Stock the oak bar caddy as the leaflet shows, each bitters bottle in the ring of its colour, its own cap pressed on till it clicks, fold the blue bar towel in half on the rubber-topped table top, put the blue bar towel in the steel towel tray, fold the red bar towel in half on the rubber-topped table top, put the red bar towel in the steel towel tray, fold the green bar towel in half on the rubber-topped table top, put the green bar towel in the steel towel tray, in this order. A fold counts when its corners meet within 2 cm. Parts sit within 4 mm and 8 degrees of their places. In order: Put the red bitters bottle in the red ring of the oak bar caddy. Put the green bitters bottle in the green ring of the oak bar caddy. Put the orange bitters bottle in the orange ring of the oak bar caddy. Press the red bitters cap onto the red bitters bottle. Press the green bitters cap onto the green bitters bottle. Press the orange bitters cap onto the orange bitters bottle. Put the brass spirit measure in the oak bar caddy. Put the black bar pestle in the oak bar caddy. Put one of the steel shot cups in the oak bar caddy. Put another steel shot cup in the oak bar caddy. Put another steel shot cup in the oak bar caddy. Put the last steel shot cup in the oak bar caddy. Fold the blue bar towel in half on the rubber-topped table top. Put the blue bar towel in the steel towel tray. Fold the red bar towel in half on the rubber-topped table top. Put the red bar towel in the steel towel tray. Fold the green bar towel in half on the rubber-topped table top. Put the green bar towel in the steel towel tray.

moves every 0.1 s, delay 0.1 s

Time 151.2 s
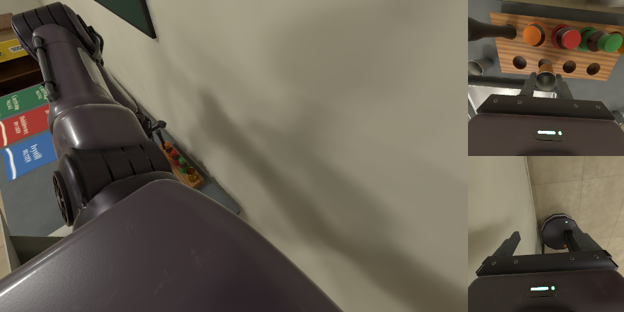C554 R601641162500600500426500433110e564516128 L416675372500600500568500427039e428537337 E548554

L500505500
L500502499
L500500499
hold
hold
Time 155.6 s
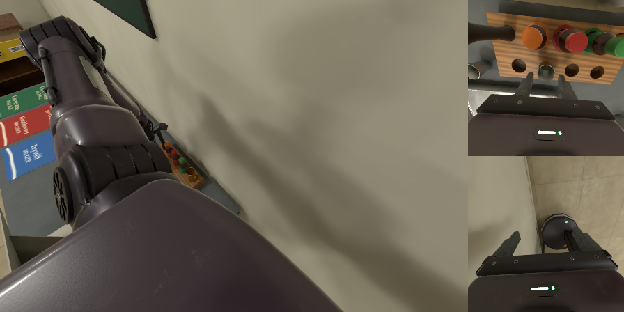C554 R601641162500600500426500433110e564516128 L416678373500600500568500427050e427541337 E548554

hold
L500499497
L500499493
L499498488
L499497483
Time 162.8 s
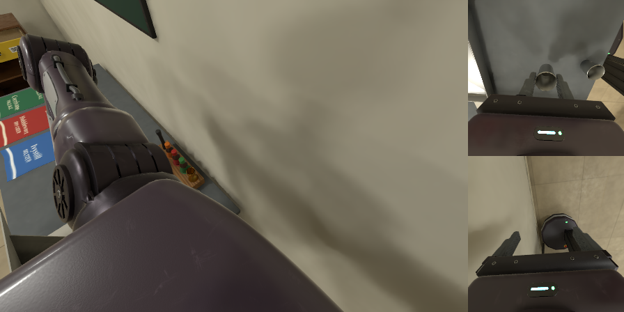C554 R601641162500600500426500433110e564516128 L414678294500600499568500427041e422546334 E548554

L507489539
L507490540
L508492540
L508495540
L508498540
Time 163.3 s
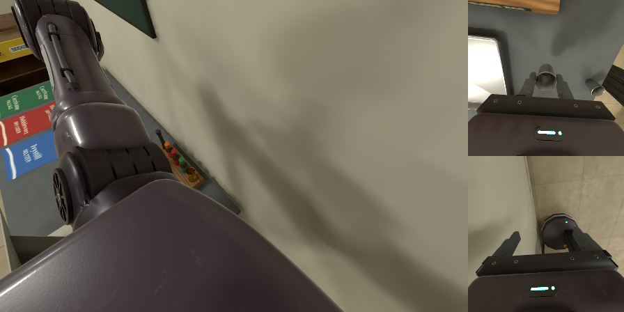C554 R601641162500600500426500433110e564516128 L418673316500600499568500427041e430533337 E548554

L509499540e508492502
L509499541
L509500540
L509500540
L508499539
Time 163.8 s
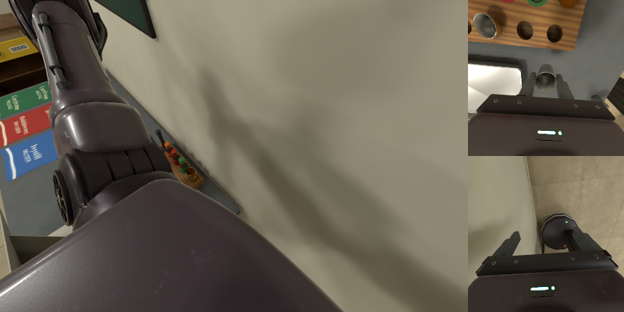C554 R601641162500600500426500433110e564516128 L423673338500600499568499427041e433528337 E548554

L508499537
L507500533
L506501528
L505504522
L503508514
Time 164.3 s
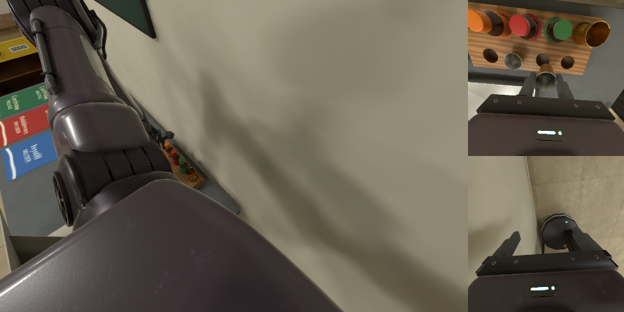C554 R601641162500600500426500433110e564516128 L427673357500600499568499427041e432530337 E548554

L501510506e497512502
L500508501
L500505500501500500500
L500502499
hold
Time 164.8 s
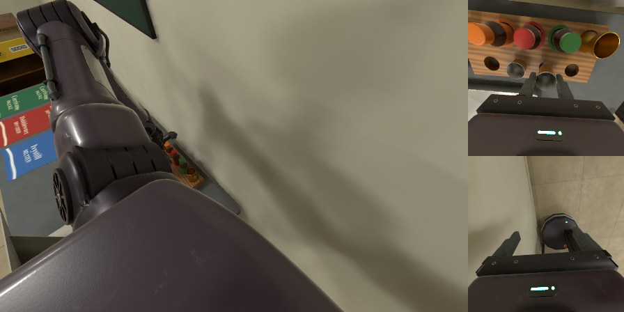C554 R601641162500600500426500433110e564516128 L428678360500600500568500427041e430536338 E548554

hold
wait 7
L500500499
L500502500
L500504499
L500504499
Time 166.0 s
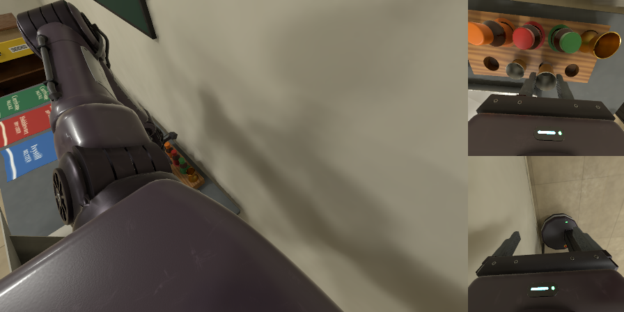C554 R601641162500600500426500433110e564516128 L428679360500600500568500427041e430536338 E548554

L500504500
L500505499
L499505498
L499504499
L500504500
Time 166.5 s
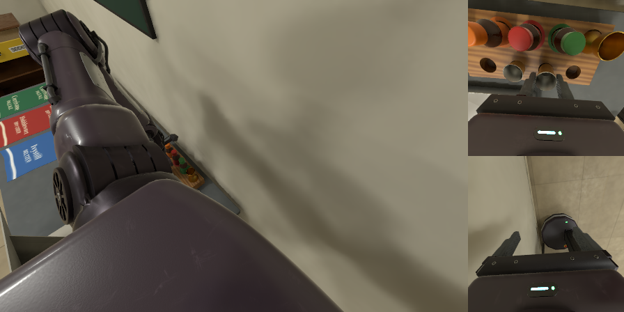C554 R601641162500600500426500433110e564516128 L428682360500600500568500427041e428540337 E548554

L500505499
L500504499
L500504499
L500504499
L499505499
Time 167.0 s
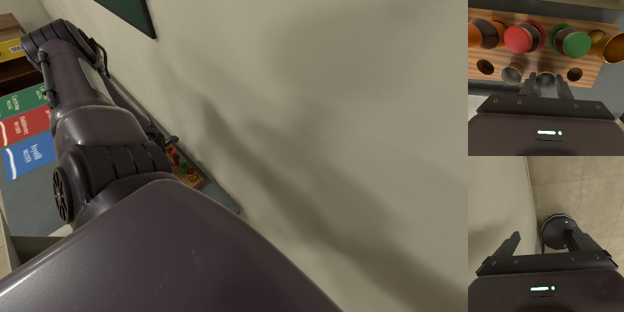C554 R601641162500600500426500433110e564516128 L428685360500600500568500427041e426543336 E548554

L499505499
L500504499
L500502499
hold
L499500499
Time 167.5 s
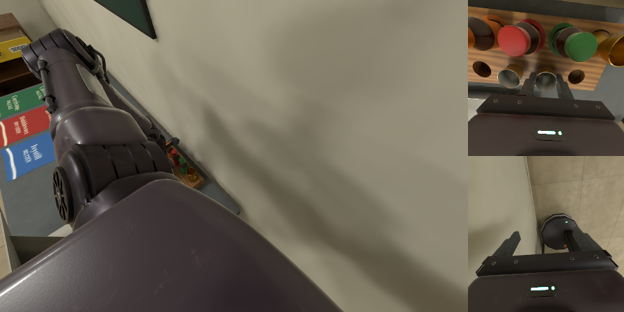C554 R601641162500600500426500433110e564516128 L428687360500600500568500427041e425546335 E548554

hold
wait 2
L500500499500500499510
L500500499500500499509
L500500499500500500500
hold
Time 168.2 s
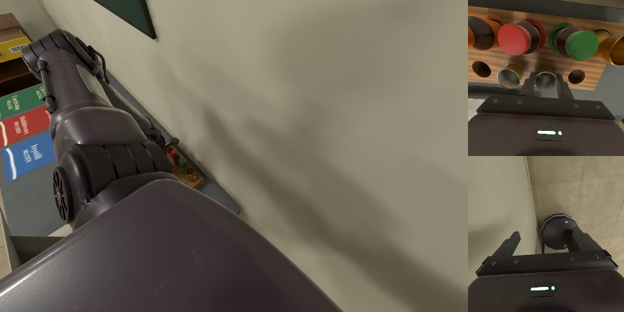C554 R601641162500600500426500433110e564516128 L428687360500600500568500427041e424546336 E548554

hold
hold
L499497499
L499493499
L500488499
L500482499
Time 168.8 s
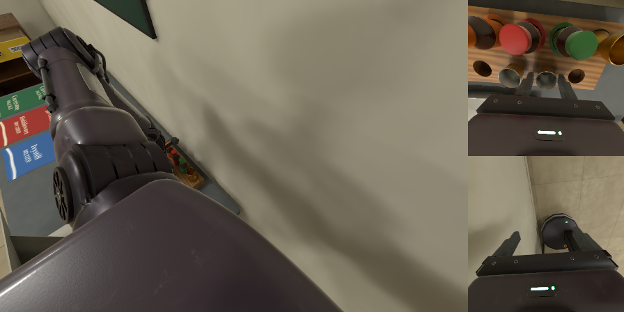C554 R601641162500600500426500433110e564516128 L428686360500600500568500427050e425545336 E548554

L500481499
L500485499
L499492498
hold
L499499500
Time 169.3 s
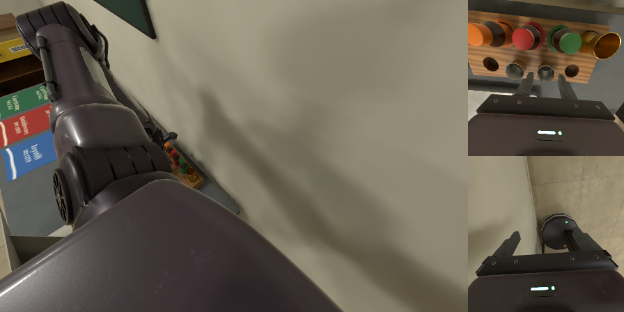C554 R601641162500600500426500433110e564516128 L428679360500600500568500427050e429536338 E548554

hold
hold
L500499497
L500499493
L501498488
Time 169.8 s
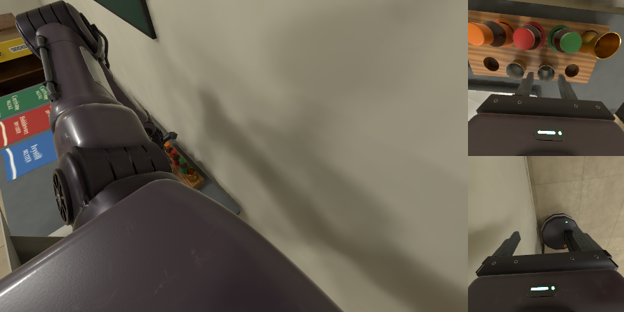C554 R601641162500600500426500433110e564516128 L428679360500600500568500427050e430536337 E548554

L501498482
L501498476
L501497471501500500503e507493502
L502496466
L501496460
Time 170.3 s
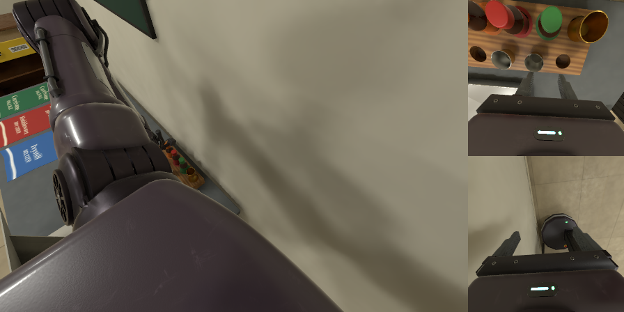C554 R601641162500600500426500433110e564516128 L429678349500600500568500427050e432533338 E548554

L502496457
L502497456
L502497456
L502498455
L502499455
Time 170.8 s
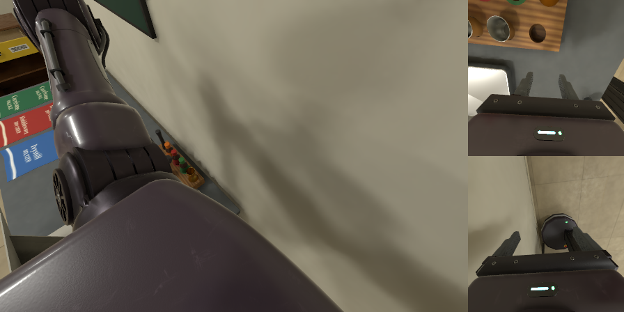C554 R601641162500600500426500433110e564516128 L430676327500600501568500427053e432531338 E548554

L503500455
L503501455
L503503456500500499503
L503504456
L503505456
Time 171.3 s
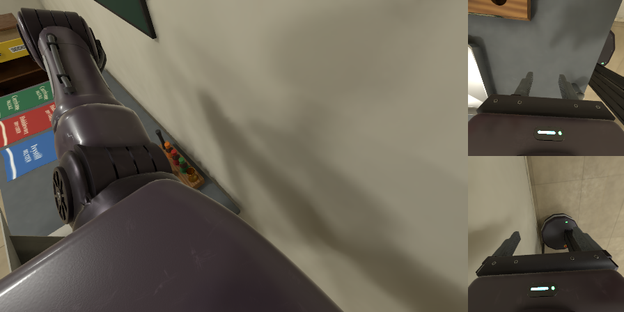C554 R601641162500600500426500433110e564516128 L432676302500600501568500427053e427539337 E548554

L504505457
L504504459
L503504464
L502504470
L502503476
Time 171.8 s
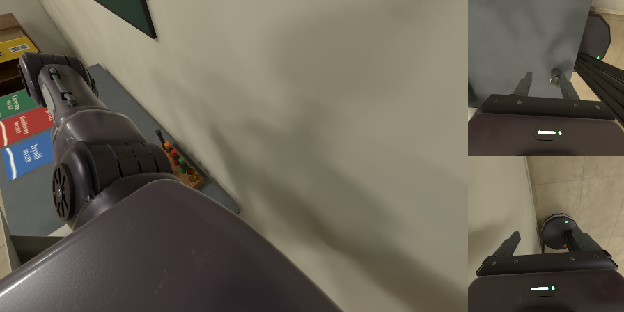C554 R601641162500600500426500433110e564516128 L434679280501600501568500427056e418553330 E548554

L502502481
L501502487
L500501493
hold
L500500499
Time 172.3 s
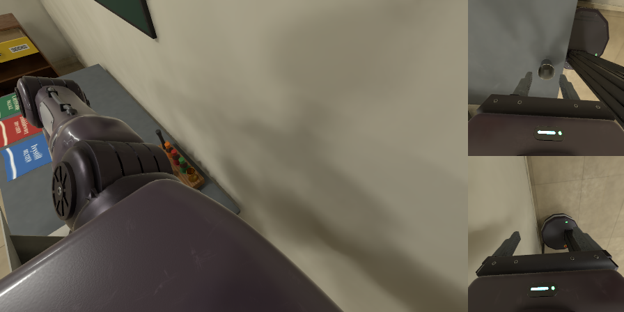C554 R601641162500600500426500433110e564516128 L435680271501600501568500427056e414560325 E548554

hold
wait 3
L500500501
L500501501
L500501501
hold
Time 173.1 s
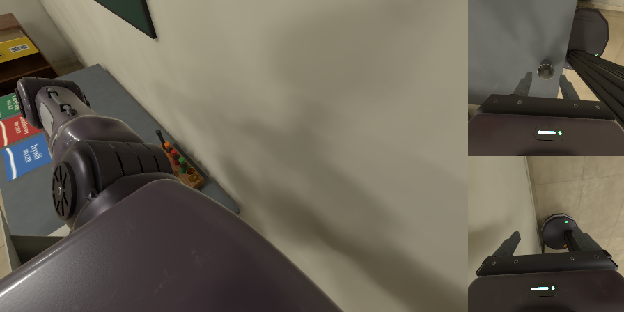C554 R601641162500600500426500433110e564516128 L435680271501600501568500427056e414560325 E548554

hold
L500501500
L499504500
L499507500500500501500
L500510499499500501500
L500514499
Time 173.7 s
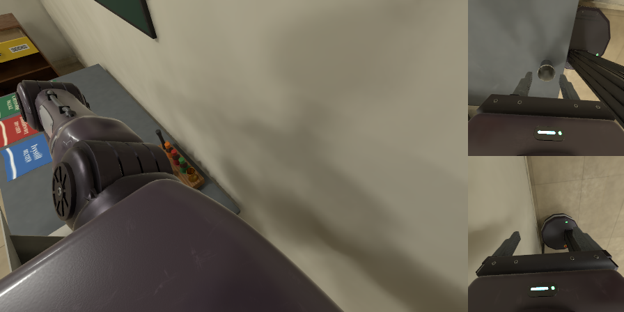C554 R601641162500600500426500433110e564516128 L435682271500600500568500427056e413561325 E548554

L499516500
L499515500
L500512500
L500508500
L500505499
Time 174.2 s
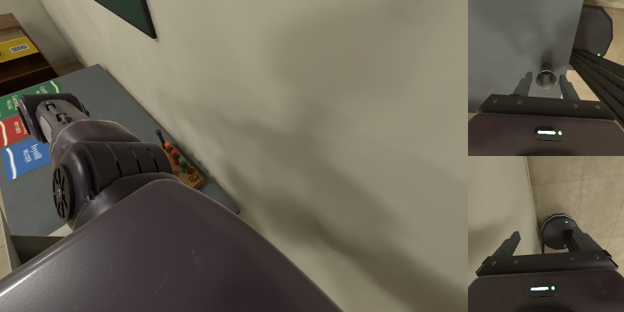C554 R601641162500600500426500433110e564516128 L435690271500600500568500427056e412566322 E548554

hold
hold
L499500500500500500495
hold
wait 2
L500499500500500500495
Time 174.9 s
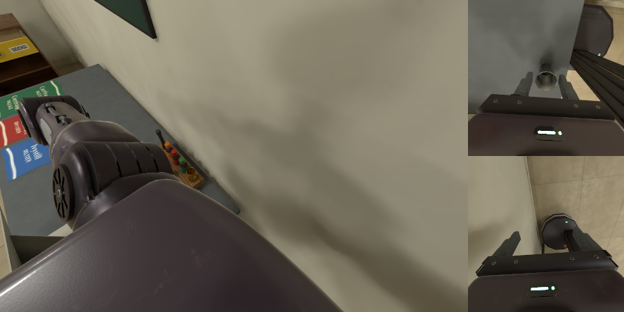C554 R601641162500600500426500433110e564516128 L435691271500600500568500427051e412567321 E548554

L500499500500500500495
L500500500500500500495
L500500500500500500495
L500500500500500500495
hold
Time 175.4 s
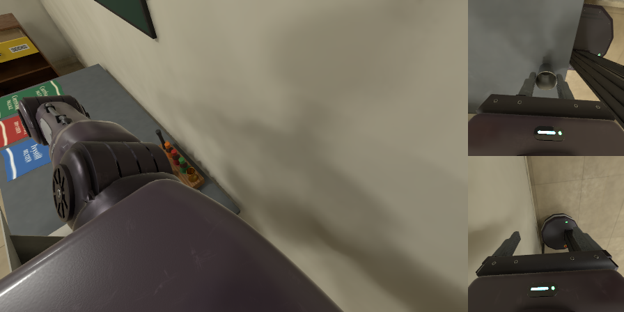C554 R601641162500600500426500433110e564516128 L435691271500600500568500427041e412567321 E548554

L500500500500500500495
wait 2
L500498501
L500495502
L499490503
L499485504
L500481508
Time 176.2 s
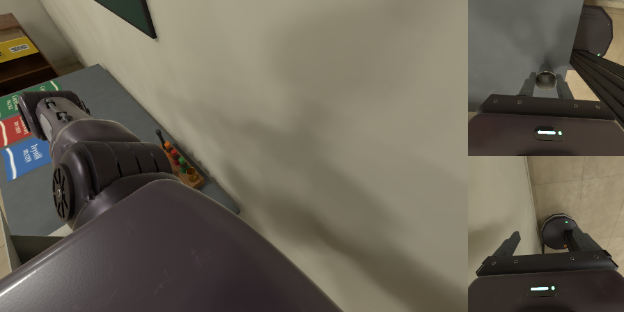C554 R601641162500600500426500433110e564516128 L435688272500600500568500427041e412565323 E548554

L500480515
L501482524
L502485532
L502487539
L502489542
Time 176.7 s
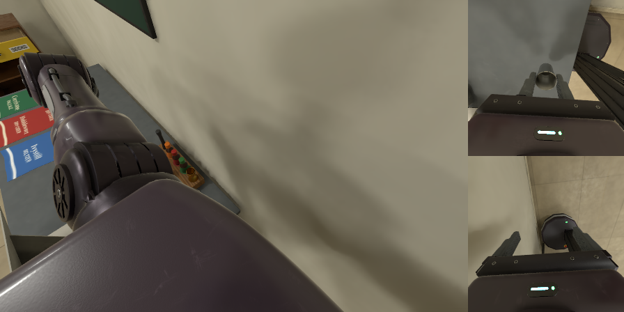C554 R601641162500600500426500433110e564516128 L436678284500600500568500427041e419552331 E548554

L502490543
L502490542e522471510
L502492542
L502495543
L503498545
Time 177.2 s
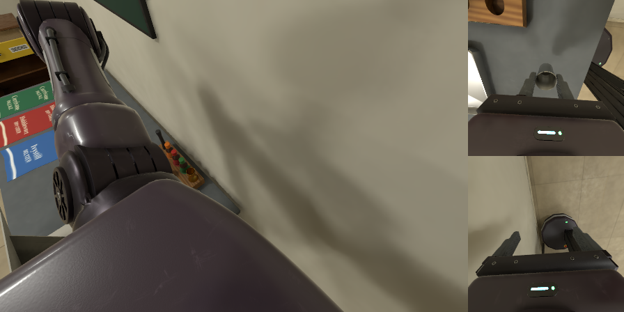C554 R601641162500600500426500433110e564516128 L437673308500600500568500427041e430535338 E548554

L502499544
L502500544
L502500543501500500500
L503499541e504496501
L502499538e503498501
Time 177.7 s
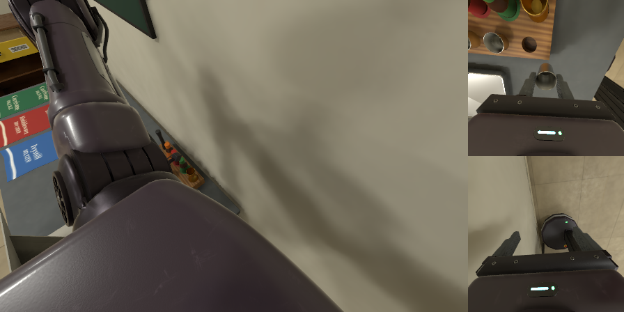C554 R601641162500600500426500433110e564516128 L439673332500600500568500427041e434528338 E548554

L502501532e501502501
L502503526
L500507517
L499511509
L500510503
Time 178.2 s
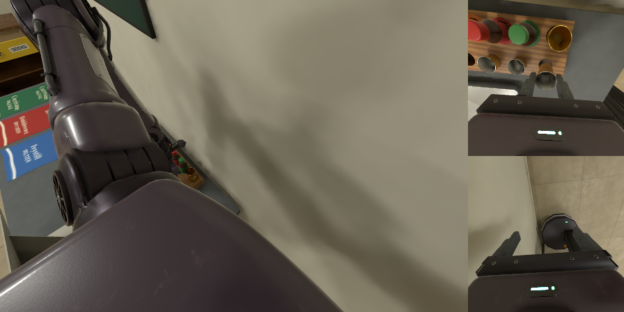C554 R601641162500600500426500433110e564516128 L440675347500600500568500427041e433530338 E548554

L500506500
hold
hold
hold
hold
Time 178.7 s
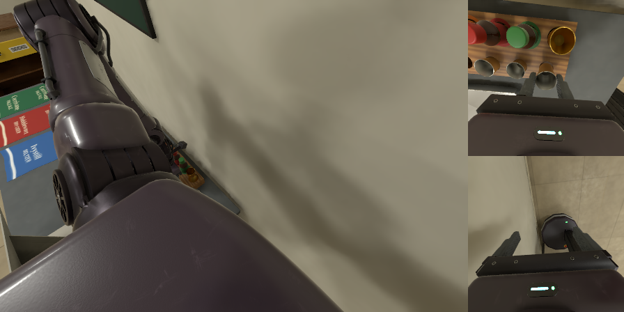C554 R601641162500600500426500433110e564516128 L440678347500600500568501427041e431534338 E548554

hold
L498499498
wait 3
L500500499
L500501499
L500502499500500499500
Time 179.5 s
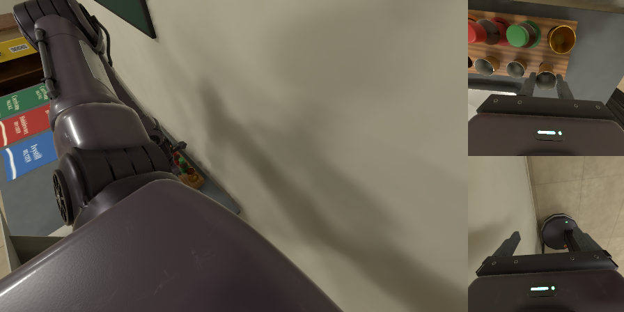C554 R601641162500600500426500433110e564516128 L440678347500600500568501427041e431533338 E548554

L500504499
L500505500
L500504500
L500504499
L500505499
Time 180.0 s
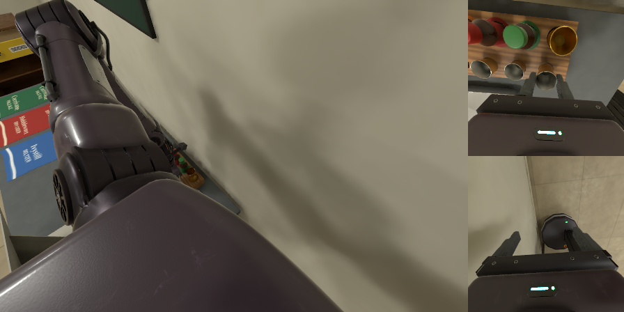C554 R601641162500600500426500433110e564516128 L440680347500600500568500427041e430536338 E548554

L499505499
L499505499
L500504499
L500504500
L500505499
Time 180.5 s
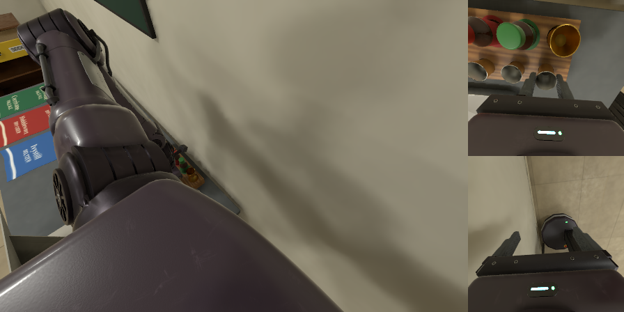C554 R601641162500600500426500433110e564516128 L440683347500600500568500427041e428539337 E548554

L499505499
L499504499
L500505499
L500504499
L499502499
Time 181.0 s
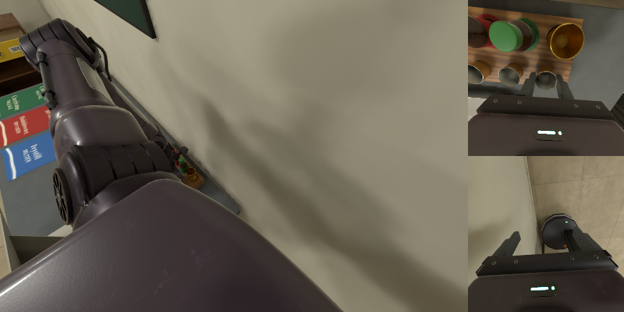C554 R601641162500600500426500433110e564516128 L440686347500600500568500427041e426543336 E548554

L499501499
hold
L500500499
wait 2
L500500499499500500510
L500500499499500500509
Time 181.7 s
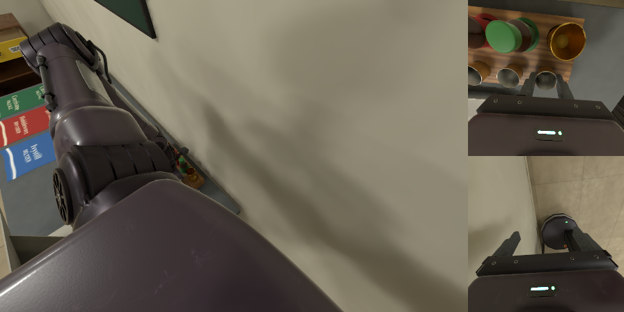C554 R601641162500600500426500433110e564516128 L440687347500600500568500427041e425544336 E548554

hold
L499500499
L499499500
L499496499
L499491499
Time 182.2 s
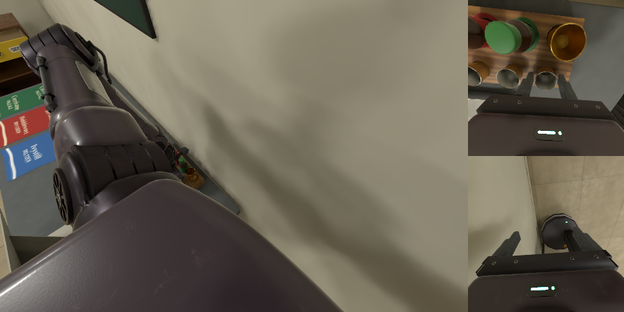C554 R601641162500600500426500433110e564516128 L440687347500600499568499427050e425544336 E548554

L500487499
L500484500
L499482499
L500485499
L499490499
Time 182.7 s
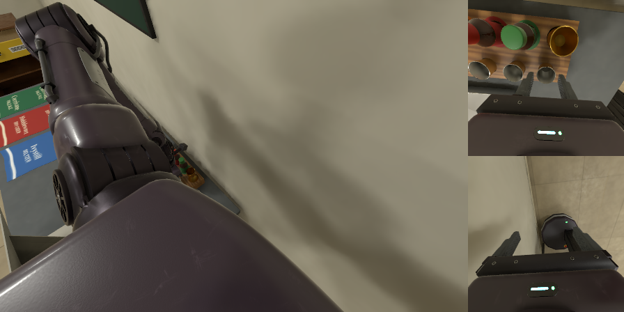C554 R601641162500600500426500433110e564516128 L440680347500600499568499427050e430536337 E548554

L499495499
hold
hold
L500499499
R499501499 Le504499502
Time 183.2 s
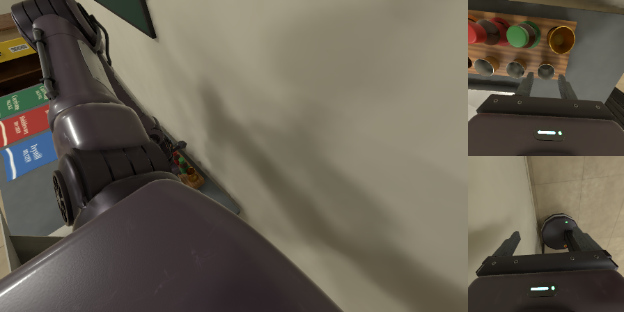C554 R601641162500600500426500433110e564516128 L440677347500600499568499427050e431533338 E548554

R499504499e500504500 Le506499502
R500507499e500507500 Le505499501
R500509499e500509500 Le505499500
R499510499e499511500 Le507499499
R499513499e499514500 Le508499499
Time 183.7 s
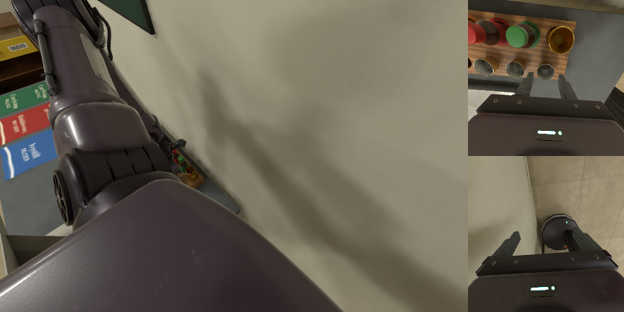C554 R601641162500600500426500433110e564516128 L440674347500600499568499427050e433529338 E548554

R500515499e500516500 Le509499498
R500517499e500517500 L500498500e509499497
R500518499e500519500 Le509499496
R499520499e500520500 L499499499e510500495
R499521499e500521500 Le510501494
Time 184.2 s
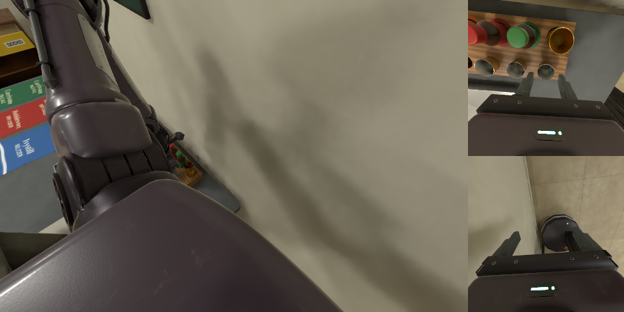C554 R601641162500600500426500433110e564515128 L440664347500600499568499427050e438519337 E548554

R499520499e500521500 Le510501493
R499520499e500520500 Le509501492
R499521499e501521500 Le508502491
R500521499e501521500 Le508502491
R500519499e500520500 Le509503491
